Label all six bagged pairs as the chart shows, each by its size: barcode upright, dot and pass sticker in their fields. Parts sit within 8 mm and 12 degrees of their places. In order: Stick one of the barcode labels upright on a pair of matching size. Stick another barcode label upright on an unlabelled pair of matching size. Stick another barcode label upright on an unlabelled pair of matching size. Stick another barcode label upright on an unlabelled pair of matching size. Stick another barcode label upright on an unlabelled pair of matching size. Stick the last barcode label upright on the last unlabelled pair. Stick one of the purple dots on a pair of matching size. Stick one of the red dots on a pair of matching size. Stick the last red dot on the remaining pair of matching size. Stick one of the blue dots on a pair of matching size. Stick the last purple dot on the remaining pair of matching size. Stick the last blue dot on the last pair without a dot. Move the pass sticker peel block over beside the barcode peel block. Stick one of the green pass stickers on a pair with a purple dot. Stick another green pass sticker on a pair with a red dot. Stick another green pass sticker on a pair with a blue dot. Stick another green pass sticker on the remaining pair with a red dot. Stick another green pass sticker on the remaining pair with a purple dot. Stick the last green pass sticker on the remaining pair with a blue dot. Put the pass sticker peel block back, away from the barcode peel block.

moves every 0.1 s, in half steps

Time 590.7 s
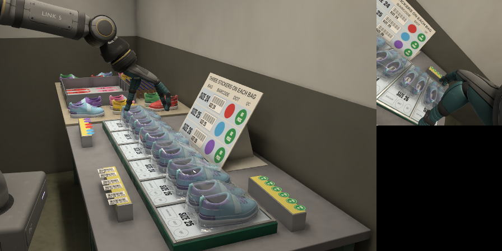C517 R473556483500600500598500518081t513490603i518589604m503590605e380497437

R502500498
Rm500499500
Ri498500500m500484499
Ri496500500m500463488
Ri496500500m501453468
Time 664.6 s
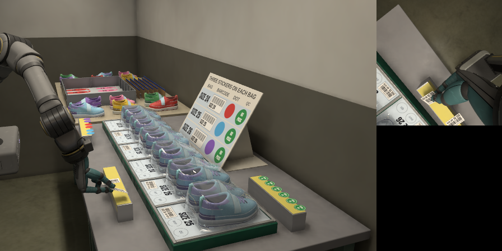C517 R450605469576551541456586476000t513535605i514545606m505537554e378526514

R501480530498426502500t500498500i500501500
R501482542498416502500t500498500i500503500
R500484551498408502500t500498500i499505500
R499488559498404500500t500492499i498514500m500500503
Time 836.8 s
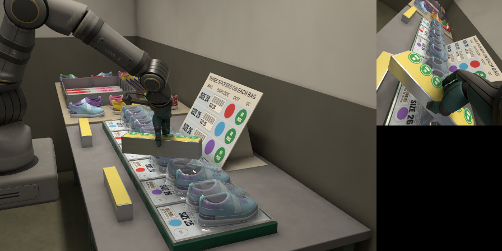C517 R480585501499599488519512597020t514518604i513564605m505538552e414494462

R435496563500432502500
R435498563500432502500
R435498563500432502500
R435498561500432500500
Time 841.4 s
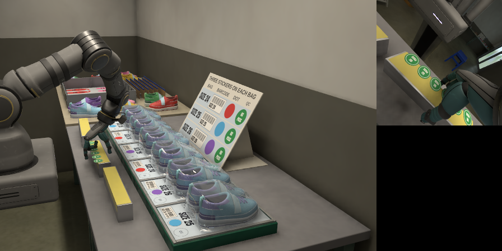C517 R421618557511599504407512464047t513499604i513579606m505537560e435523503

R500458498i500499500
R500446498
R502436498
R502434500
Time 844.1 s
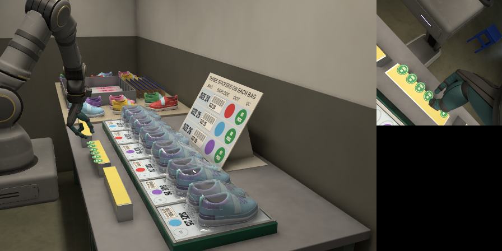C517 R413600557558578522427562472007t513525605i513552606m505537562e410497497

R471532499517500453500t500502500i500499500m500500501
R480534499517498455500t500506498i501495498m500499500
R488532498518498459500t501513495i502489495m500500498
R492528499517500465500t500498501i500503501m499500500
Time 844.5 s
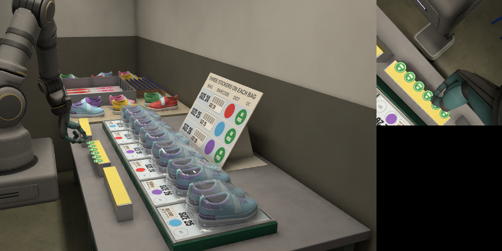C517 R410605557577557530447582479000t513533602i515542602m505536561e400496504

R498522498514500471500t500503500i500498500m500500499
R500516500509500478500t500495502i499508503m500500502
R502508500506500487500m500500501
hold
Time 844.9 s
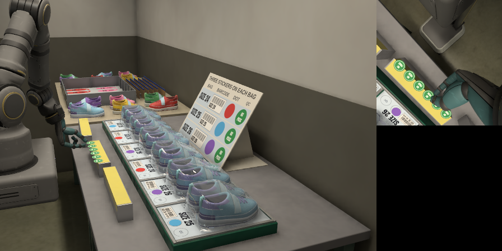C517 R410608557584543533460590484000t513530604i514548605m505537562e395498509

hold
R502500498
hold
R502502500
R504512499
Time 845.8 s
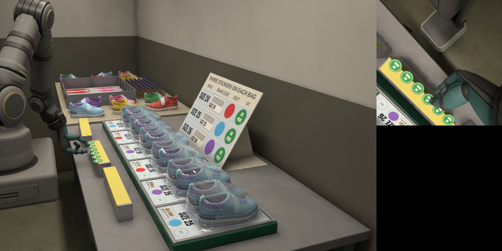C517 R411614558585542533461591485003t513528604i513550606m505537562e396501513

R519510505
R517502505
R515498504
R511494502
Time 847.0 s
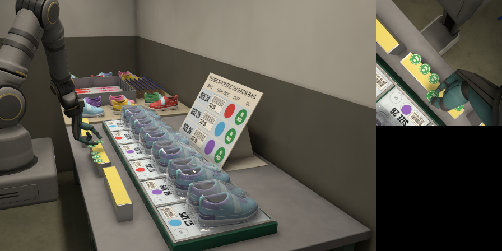C517 R423605558575559529446581478003t513528604i513551606m505537562e403497503

R616486491483498545500
R620498491481498548500
R614508490481498548500
R598518492485496543500
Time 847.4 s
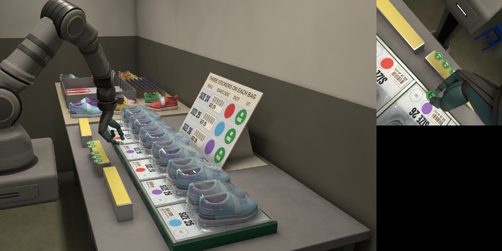C517 R443606557555581521425559469003t513528604i513551606m505537562e421503497

R578524493486498539500
R554528495489498530500
R534528497491498522500
R516520497494500513500
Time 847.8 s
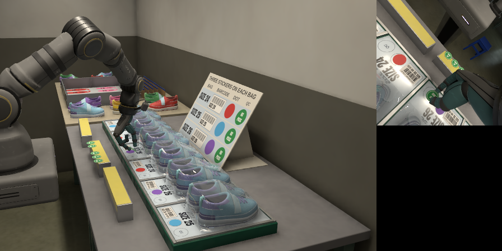C517 R451611556539591516417542465003t513528604i513551606m505537562e432515497

hold
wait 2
R502498498
hold
hold
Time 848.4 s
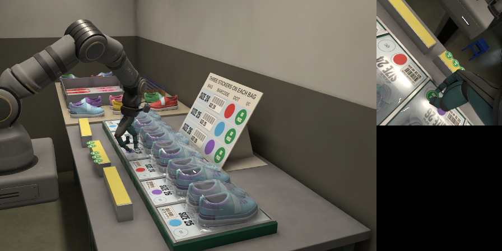C517 R452611556538591515416541465003t513528604i513551606m505537562e433516498

hold
hold
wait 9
R502510500496498515500
R502520502490498528500
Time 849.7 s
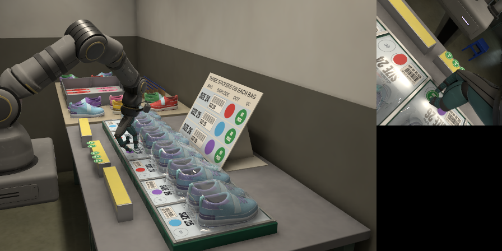C517 R452612556536592515415539464003t513528604i513551606m505537562e434517498

R504522501486498539500
R504518501482500541500
R504512499484500539500
R504510499485500533500
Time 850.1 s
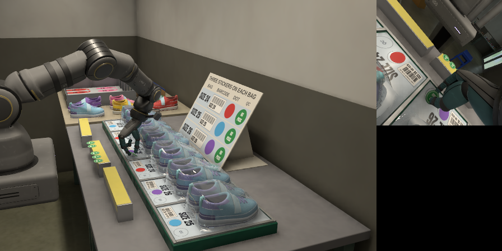C517 R452615556513599506409514461003t513528604i513551606m505537562e438531503

R504506499491500520500
hold
hold
Rt499500500
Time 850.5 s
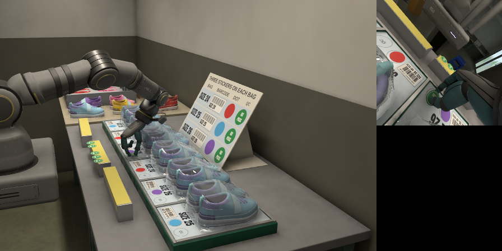C517 R452616556504600502408504461003t513528604i513551606m505537562e439536505

hold
R500498498500500502500
R498500498499500504500
R498502498497500509500
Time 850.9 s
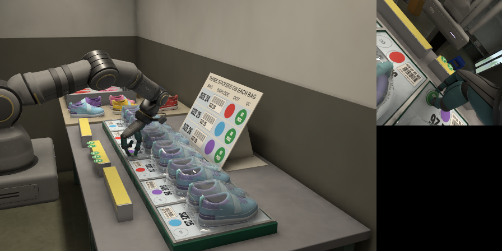C517 R452616556503600502408503461003t512528604i513551606m505537562e439537505

R498504498496500511500
R500504498494500513500
Rt501501500
R500506498
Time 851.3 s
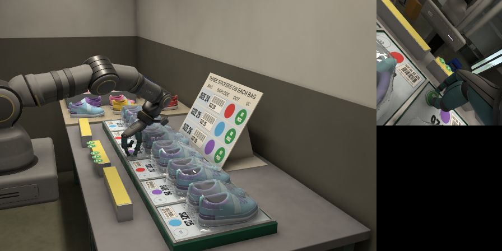C517 R451616556497600499408497461004t512527604i513551606m505537562e439541507

hold
hold
Rt501500500i498510500
Rt502500500i499508499
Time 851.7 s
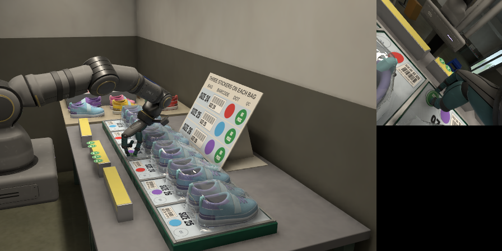C517 R451616556497600499408496461005t512528604i513553606m505537562e439541508

Ri499508499
Ri499509499
Rt501500500i499510500
Rt500499500i499510501
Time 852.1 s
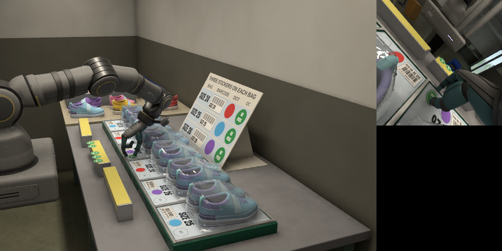C517 R451617556496600498408496461008t513528604i512560604m505537562e439541508

Ri500505502
Ri500502502
Ri500501501
Rt499500500i500503501
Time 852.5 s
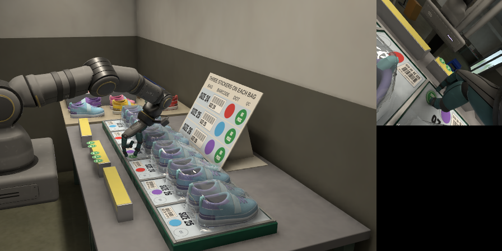C517 R451617556496600498408496461008t513527604i513558606m505537562e439541508

Ri499506501
Ri499507501
Ri499510501
R498502498500500502500i499512501
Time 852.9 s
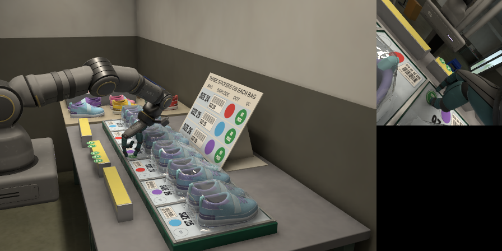C517 R451617556496600498408496461007t513528604i513559606m505537562e439541508

R495498495498500511500i498515500
R495496493493500517500i498516500
R493500493
R495504495i501507499
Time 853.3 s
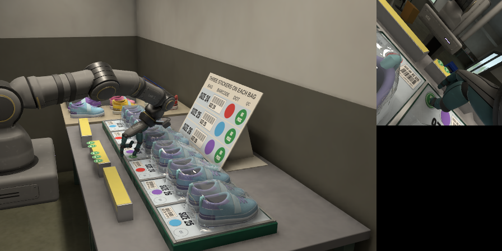C517 R450617555489599496409488461014t512528604i511573606m505537562e438545509

R497504496i504494500
Rt501500501i504490500
R498492498501500496500i502491500
R497480496503500491500t502500500
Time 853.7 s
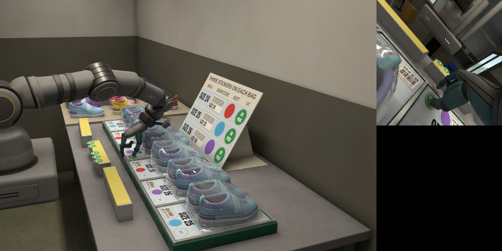C517 R450616555489599495409488461011t512527605i515565606m505537562e438545509

R497480496
R499484496503500495500t500500499i501500500
Rt499500500i502500499
hold
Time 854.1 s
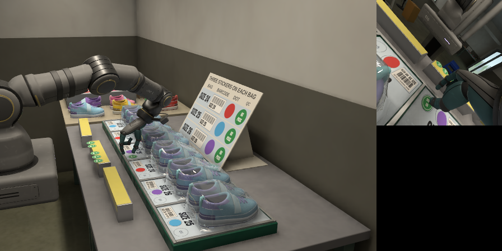C517 R450614555493600497408492461010t513527604i516563606m505537562e439540507

hold
R486482502506504485500t500501500i497500500
R469466507513508467500i496493500
R437454512520512448500i497490500
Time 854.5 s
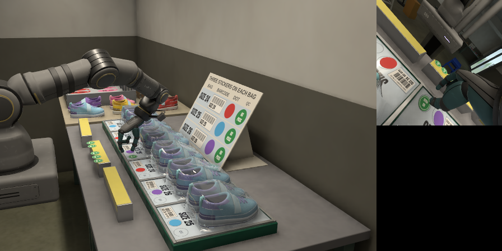C517 R448611556501600500407501463009t513528604i514561605m505537562e438533504

R411456516522514438500i499489500
R382466523523516429500t500508498i500494498
R365476528524518423500t500501500i500499500
R359488531523518419500t500503499i500496499
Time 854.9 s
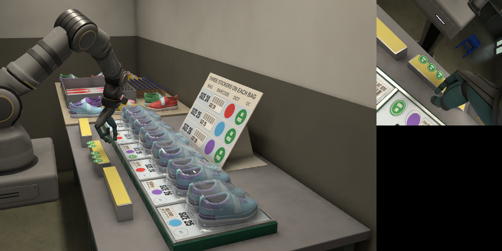C517 R431605560543590511414544474000t513532604i513551604m505537562e424508500

R363498532521518420500t501510496i502486496m500500498
R382508531518518426500t500497501i500499501m500500501
R403516528516516437500t500504499i500498499m500500499e396508570
R433524521514512447500t499494502i499505502m500500501
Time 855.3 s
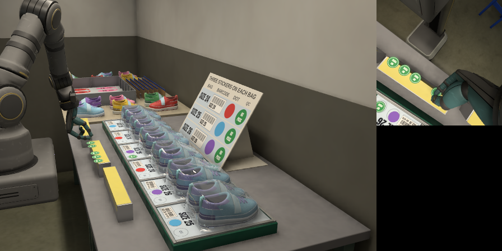C517 R411605566580559513442581489000t513533603i514546604m505537562e400501511

R460530513510510460500
R481522507506506475500
hold
Ri500501500
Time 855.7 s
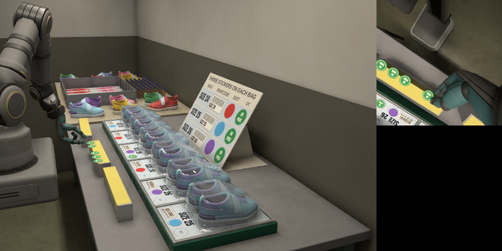C517 R406608568590542512458591495002t512529604i513550606m505537562e393505519

hold
hold
R504512497500500500500
R508524497
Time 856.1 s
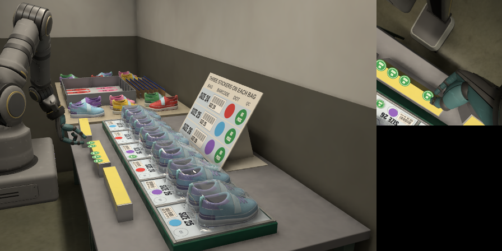C517 R406609568590542512458591495002t512529604i513550605m505537562e393506519

R512532498
R516530501
R518522501500500500500
R518510501
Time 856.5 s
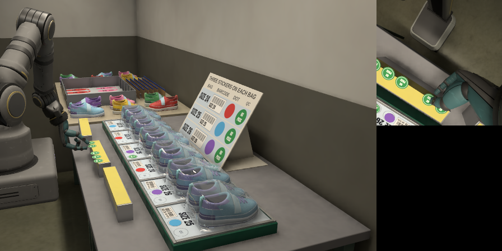C517 R408614568590542512458591494002t512529604i513550605m505537562e393509522

R518504499
R516500499
R512494500
R506488499
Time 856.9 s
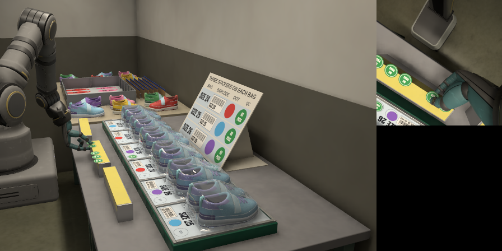C517 R411614568590542511459591494002t512529604i513550605m505537562e394509522

R502480500
R502474500500500502500
R512466498500500510500
R526460496497500521500
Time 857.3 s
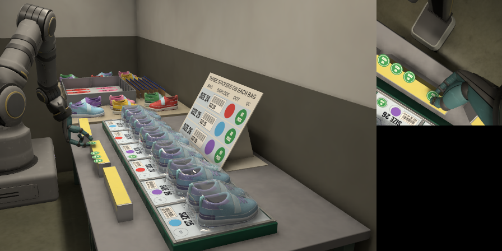C517 R412610568589545512455589494002t512529604i513550606m505537562e395506519

R549458492497498531500
R571464488496498537500
R595474485495498543500
R611482484494500548500
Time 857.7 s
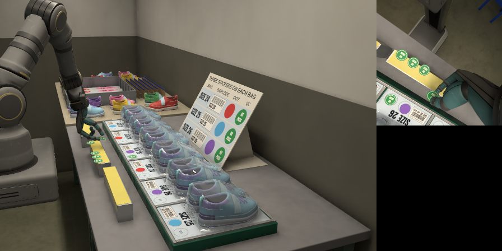C517 R424604566576565510436576491002t512529604i513550606m505537562e405502510

R617490483492498550500
R613498484492498550500
R599506484493498546500
R581510487495498541500
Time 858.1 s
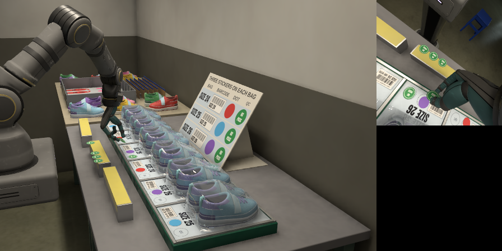C517 R442605563553584507417554488002t512529605i513550606m505537562e423508503

R559514490497498533500
R539516494498498525500
R521512494
R510506496499500506500
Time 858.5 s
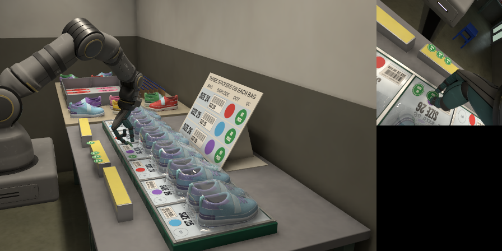C517 R448608562541591506410541486002t512529605i513550606m505537562e431516501

hold
hold
hold
B500504500
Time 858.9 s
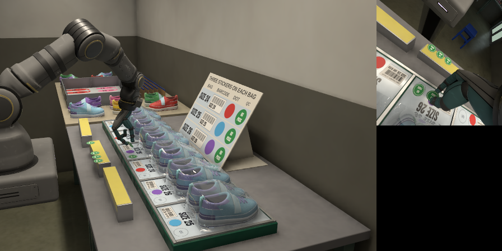C517 R448608562540591506410541486002t512529605i513550606m505537562e431516501

B500516500
R500498502 B501531500
B501544500
B501551500
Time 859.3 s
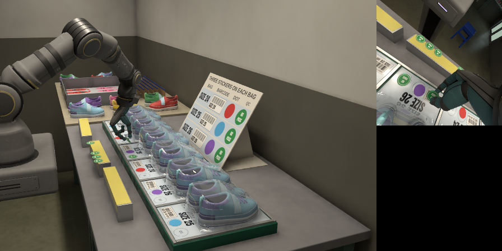C517 R443608576540591506410541486002t512529605i513550606m505537562e427516512

B501552500
B501547500
B501536500
B500521500
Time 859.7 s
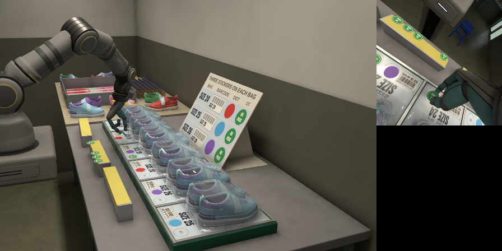C517 R437608594541591506410541486002t512529605i513550606m505537562e421516531

hold
hold
hold
hold
